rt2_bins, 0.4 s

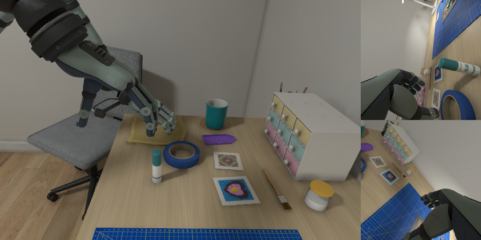R 501 -44 1035, 0 0 -100, 100 0 0, 81, tips 13 -10 103, 18 89 104, 3 90 105, -11 90 102. L 556 227 863, 50 12 -86, -70 64 -31, 49, tips 12 -8 105, 18 -70 106, 4 -69 106, -10 -70 102. Camera 577 -349 1208, 5 88 -48, 100 -3 5

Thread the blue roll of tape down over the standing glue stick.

0 128 128 128 128 128 128 0 128 128 128 128 128 128 128 128 128 128 128 128 139 148 117 94 159 154 100 128 128 128 128 128 128 128 128 128 128 128 128
